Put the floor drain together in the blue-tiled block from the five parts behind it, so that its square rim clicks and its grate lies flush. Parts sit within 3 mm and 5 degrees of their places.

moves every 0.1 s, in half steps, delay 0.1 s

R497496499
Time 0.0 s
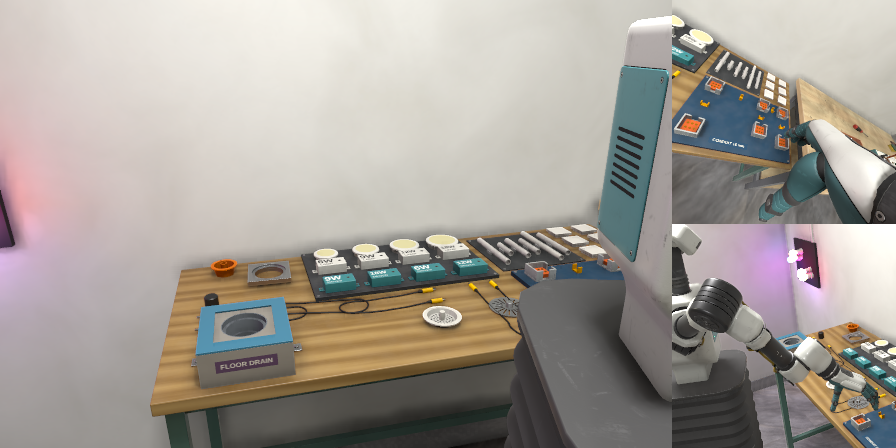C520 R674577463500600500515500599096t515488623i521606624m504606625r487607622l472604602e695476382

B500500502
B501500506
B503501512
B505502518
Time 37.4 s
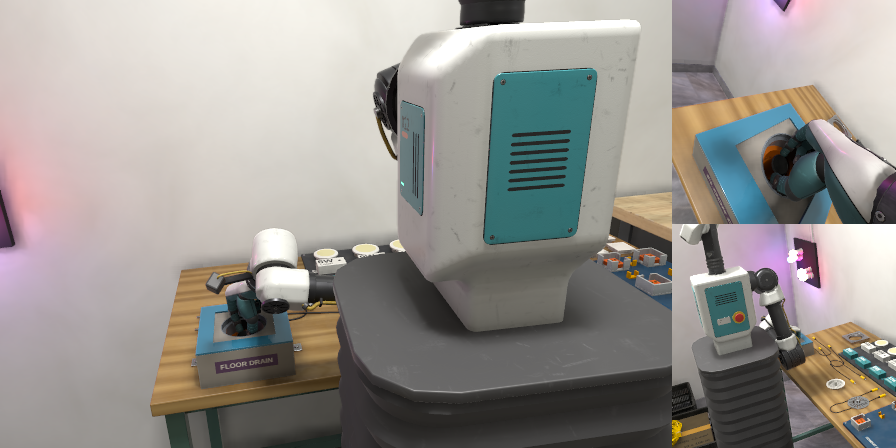C520 R448626458498600502437497577015t515526624i515569625m507544570r490541563l478539556e544594441

R498502496t500497500
Ri500503500
hold
Rt500496501
Ri500504500
R499500498t500495501
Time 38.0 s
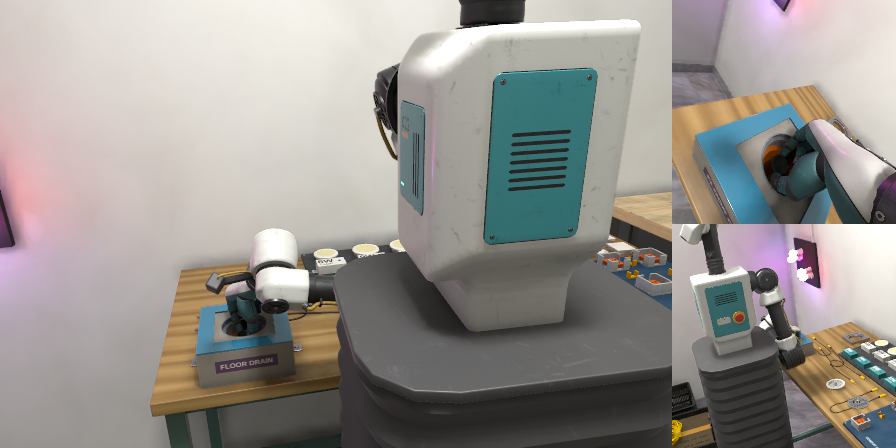C520 R448626458498600502437497577015t515526624i515569625m507544570r490541563l478539556e544594441

R499498498t500495500i500505500
R499496498
R498494496t500495500i500506500
R498492496
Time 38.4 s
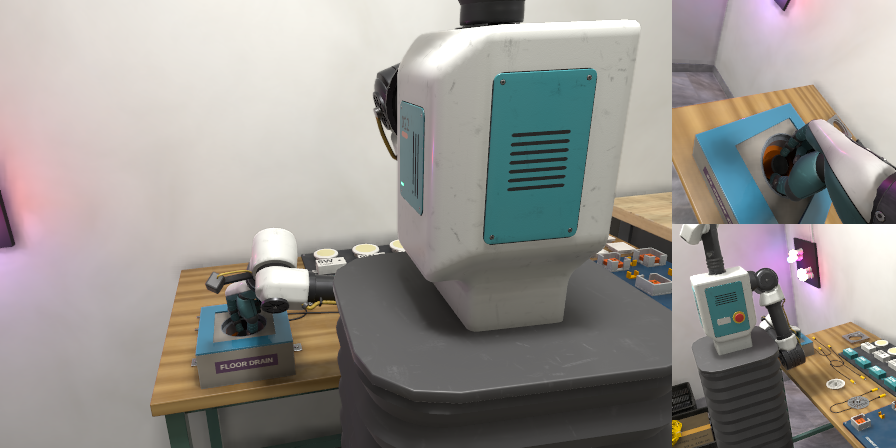C520 R448626458498600502437497577016t515525625i515568625m507544570r490541563l478539556e544594441

R498486496
R499480498t500493500i500507501
R499468498
R499458498t500495500i500498500
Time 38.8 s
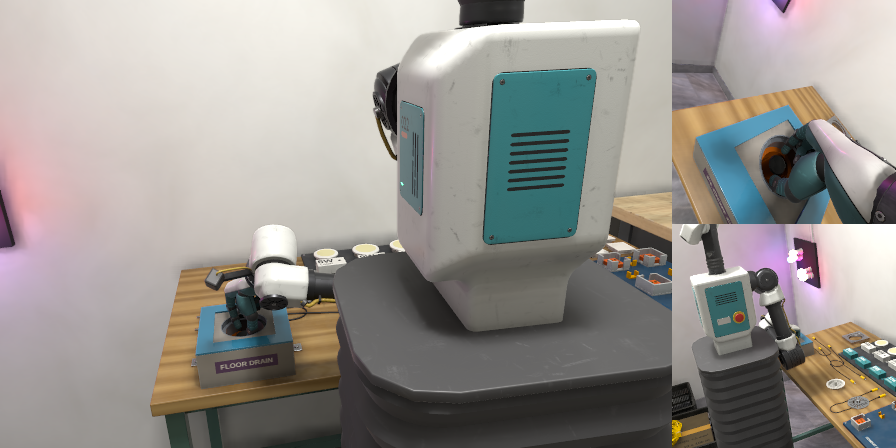C520 R448623457498600502437497577023t515522625i515574625m507544570r490541563l478539556e543594441

R499454498t499500500i500499500m500500504r500500503l501500503
R499458498t500506500i500497500m500500503r500500502l501500502
R499468498t500503500i500498500m500500504r500500503l500500503
R498478496t500504500i500496500m500500501r500500501l500500501
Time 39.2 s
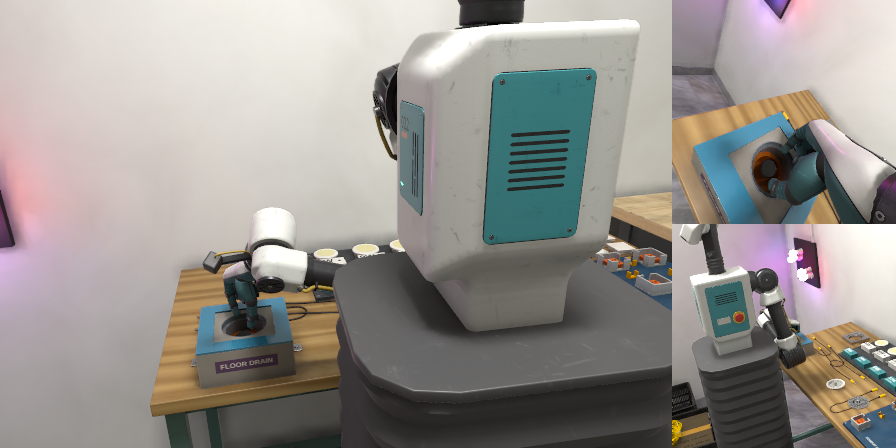C520 R448616458498600502437497577025t515519625i515574625m507544573r490541565l479539558e541594442

Rt500500499i499500500m500500501
R500494496t500499500i499500500
Rt500499500
hold
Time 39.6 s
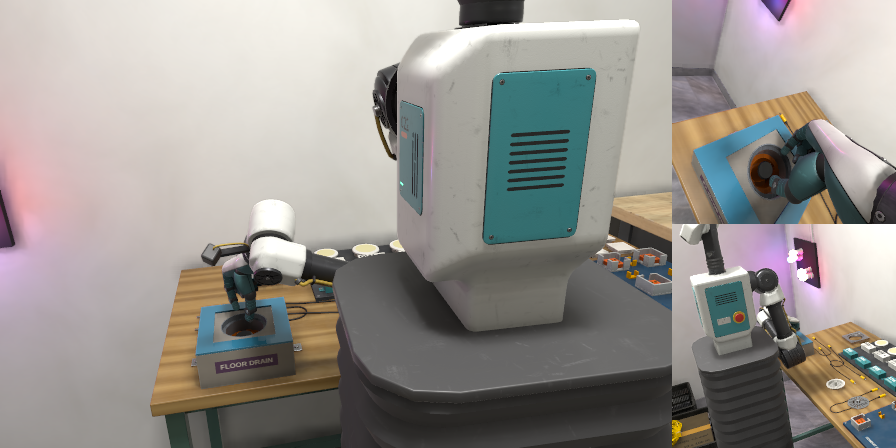C520 R448613457498600502437497577021t515522624i515573625m507544574r490541566l478539559e539595442

R499498498
R499492498t500505500i500495500
R499482498
R499470498t500505500i500495500
R498462496t500504500i500495500
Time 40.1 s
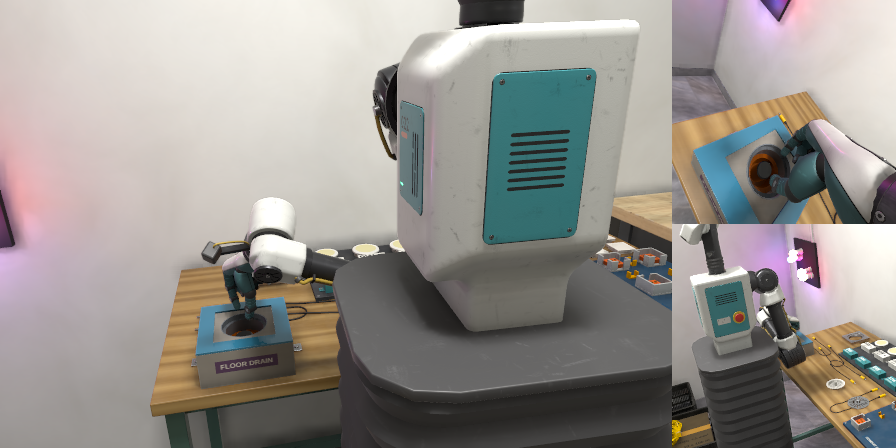C520 R448612458498600502437497577017t515525624i515569625m507544574r490541566l478539559e539595442

R498464496t500504500i500495500
R499474498t500501500i500498500
R499486498t500503499i501496499m500500499r500500499l500500499
R499492498t500502500i500498500m499500500r500499500l501500500
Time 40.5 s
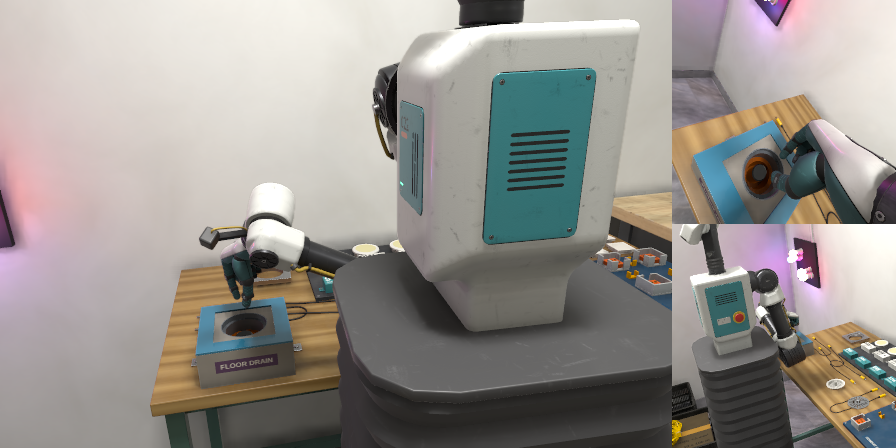C520 R448606457498600502437497577010t515529624i515564625m507544574r490541566l478539559e536595443

Rt500503499i500496499m500500499r500500499
Rm500500498r500500498l501500499
Rt500499500i500501500m500500501r500500501l500500501
Rt500501500i500499500m499500500r501500500l500500499 B499500499
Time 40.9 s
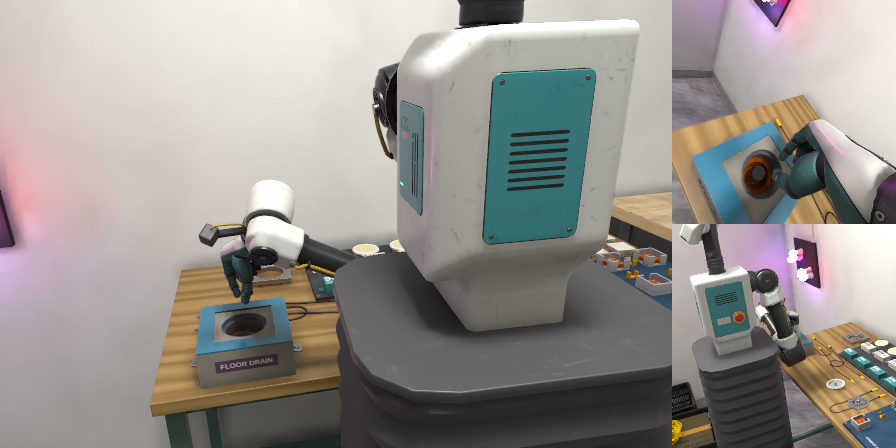C520 R448605458498600502437497577005t515532623i516561624m507544572r490540564l479539558e535595443

Rm500500499r500500499l500500499 B490500494
Rm500500497r500500497l500500498 B475500486
Ri500499500l500500498 B461501477
Rt500499501i500503501m500500502r500500502l500500502 B454501473
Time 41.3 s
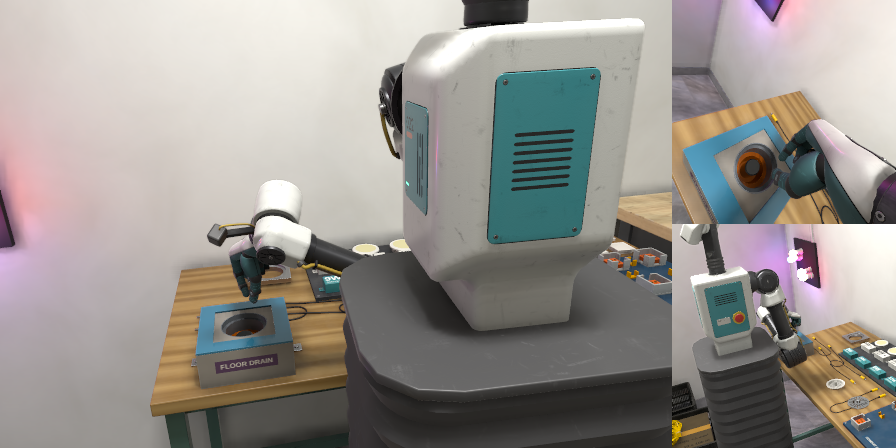C520 R455606460499600502439498579005t516532624i516560625m506544571r490540563l479539557e541595444

Rm500500502r500500502l500500502 B456501474
Rm500500502r500500502 B467500480
Rm500500502r500500501l500500501 B484500490
hold
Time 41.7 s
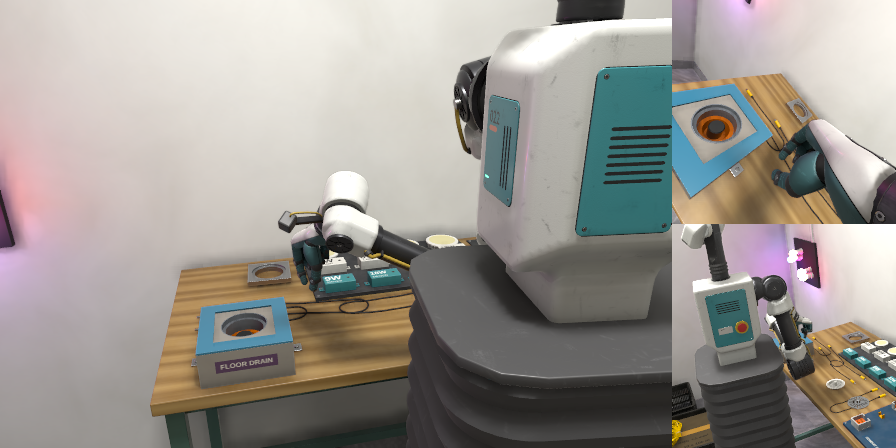C520 R481605468497600502444497583007t515531625i516563626m506544573r490540565l478539559e563595445

hold
hold
hold
hold
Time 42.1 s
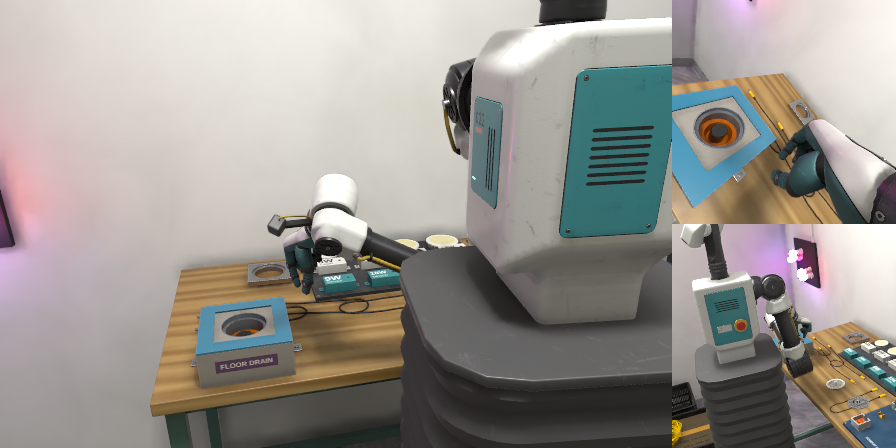C520 R476606467499600502444498583007t515531625i516563626m506544574r490540566l478539560e562595445

hold
hold
hold
hold
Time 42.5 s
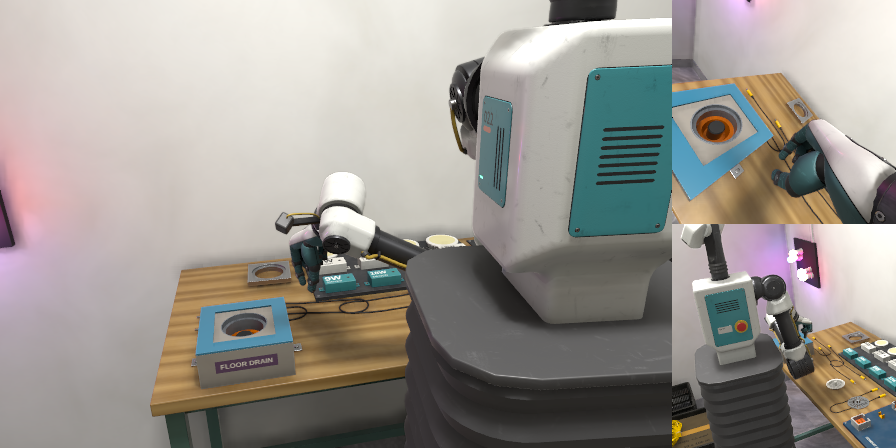C520 R479605468498600502444497583007t515531625i516563626m506544574r490540566l478539560e564595445

B501500501
B504500502
B507500503
hold
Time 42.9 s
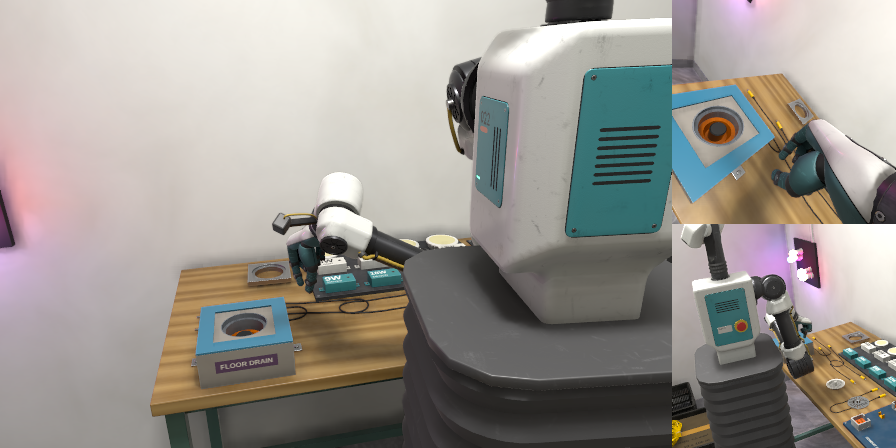C520 R477605467498600502444497583007t515531625i516563626m506544574r490540566l478539560e563595445

hold
hold
hold
hold
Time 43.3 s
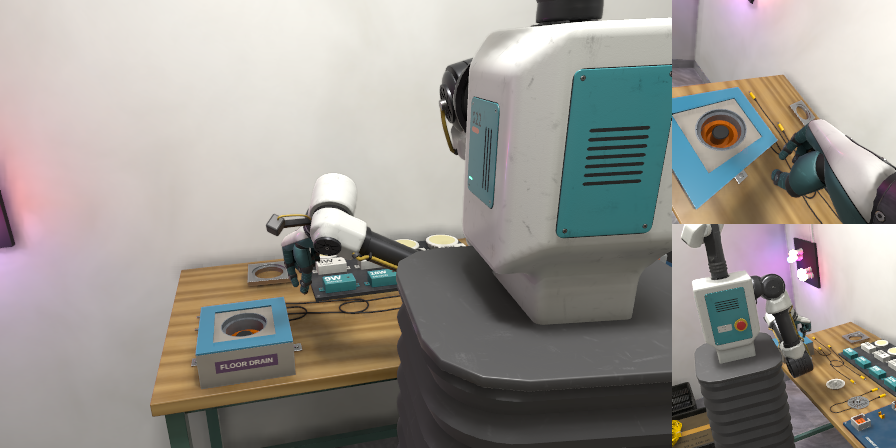C520 R475605467498600502444497583007t515531625i516563626m506544574r490540566l478539560e561595445

hold
hold
hold
hold
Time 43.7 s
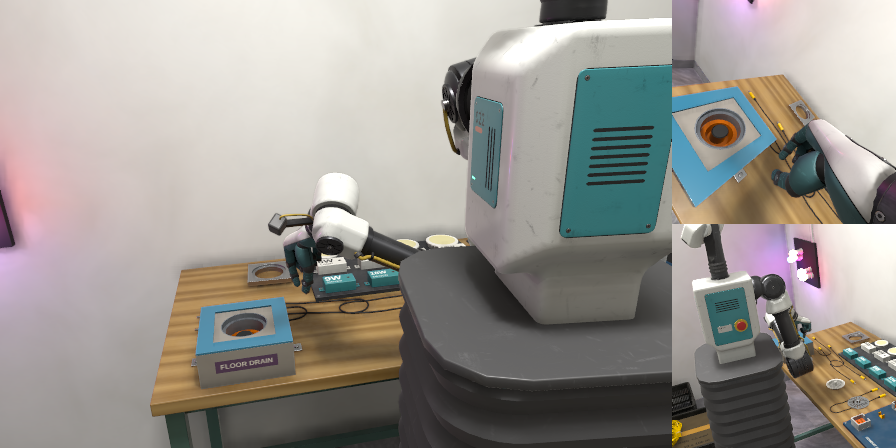C520 R476605467498600502444497583007t515531625i516563626m506544574r490540566l478539560e561595445

B501501499
hold
hold
hold
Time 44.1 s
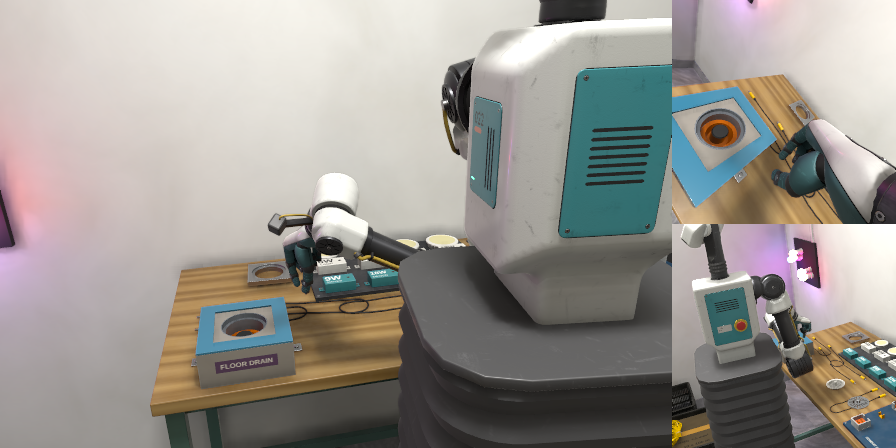C520 R476605467498600502444497583007t515531625i516563626m506544574r490540566l478539560e561595445

hold
hold
hold
B499502502
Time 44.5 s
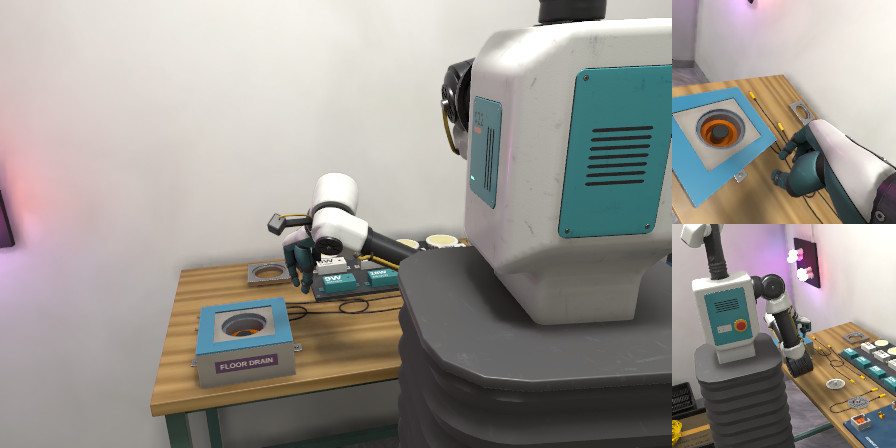C520 R476605467498600502444497583007t515531625i516563626m506544574r490540566l478539560e561595445

B498502503
hold
hold
hold
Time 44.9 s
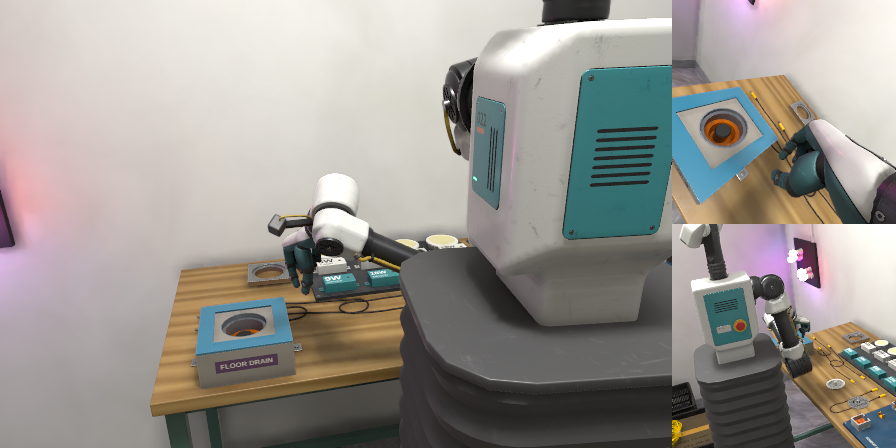C520 R476605466498600502443497582007t515531625i516563626m506544574r490540566l478539560e561595444

hold
hold
hold
hold
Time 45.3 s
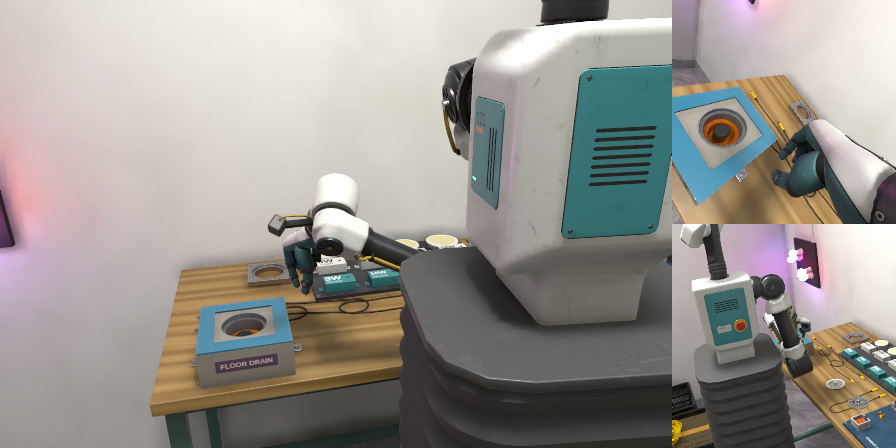C520 R476605466498600502443497582007t515531625i516563626m506544574r490540566l478539560e562595445

B499499499
B497498498
B496498497
hold
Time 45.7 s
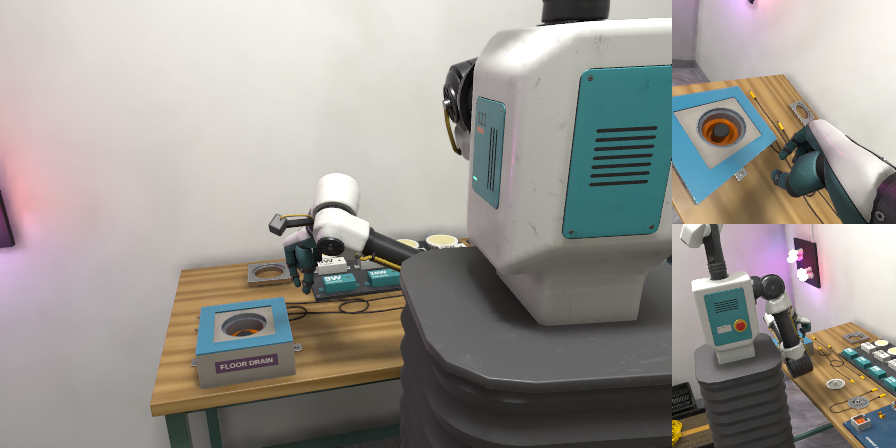C520 R477605467498600502444497583007t515531625i516563626m506544574r490540566l478539560e562595445

hold
hold
hold
hold
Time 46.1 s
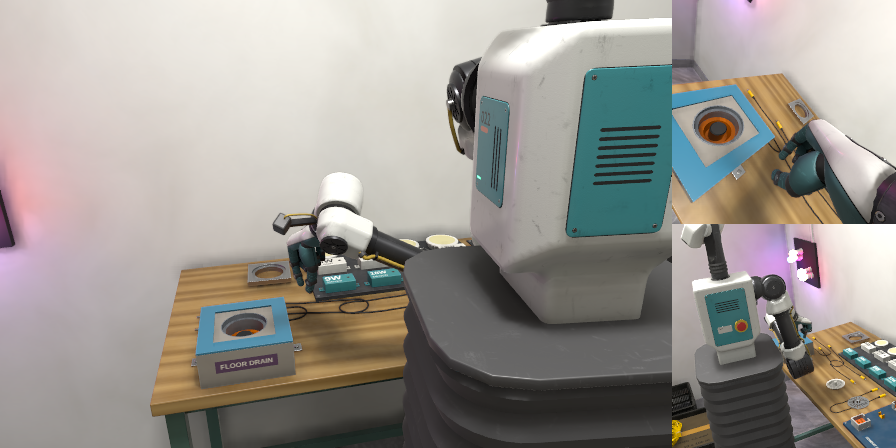C520 R477605467498600502444497583007t515531625i516563626m506544574r490540566l478539560e563595445

hold
hold
hold
B501500501
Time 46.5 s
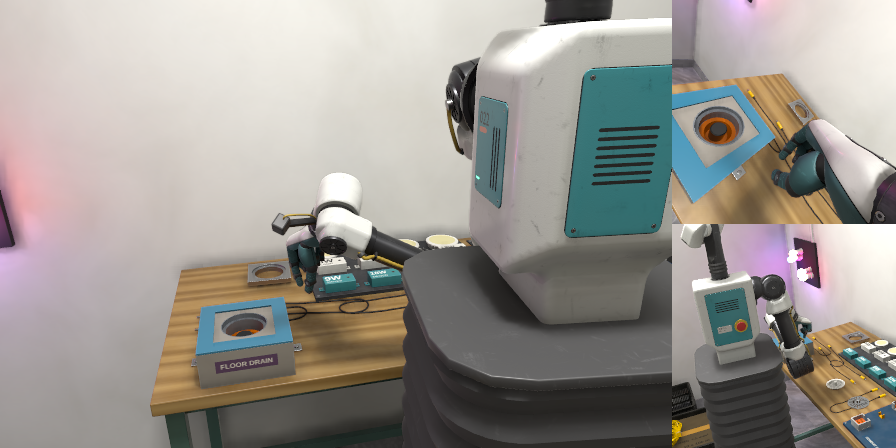C520 R477605467498600502444497583007t515531625i516563626m506544574r490540566l478539560e563595445

hold
hold
hold
hold
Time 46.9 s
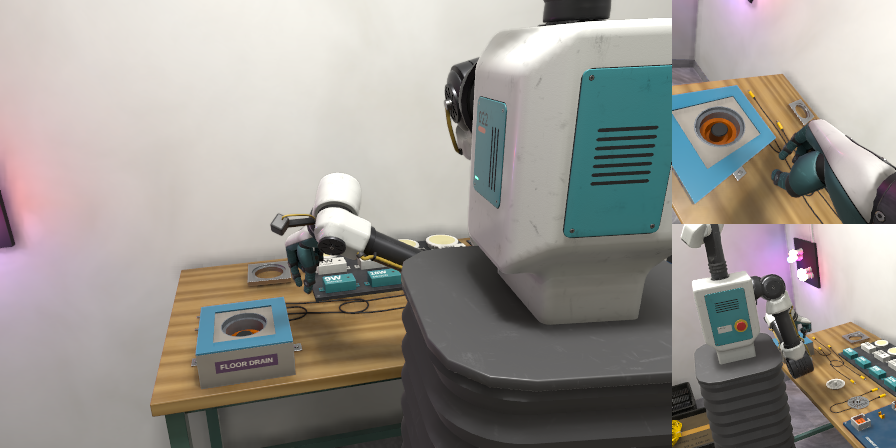C520 R477605467498600502444497583007t515531625i516563626m506544574r490540566l478539560e563595445

R509500500501500497500
R519504501503502494500
R537510505506502490500
R555514509509502486500
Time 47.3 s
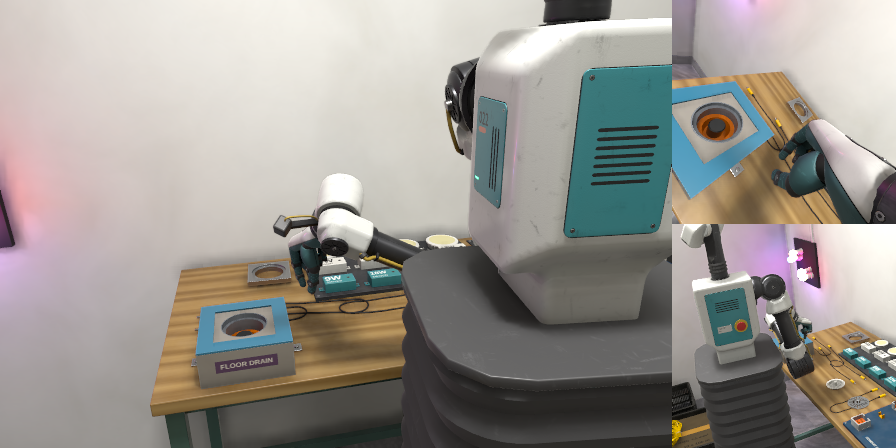C520 R480606468501600503444497583007t515531625i516563626m506544574r490540566l478539560e564595445

R578522515512504480500
R593526521514506475500
R600530522513506473500
R602530521514504475500
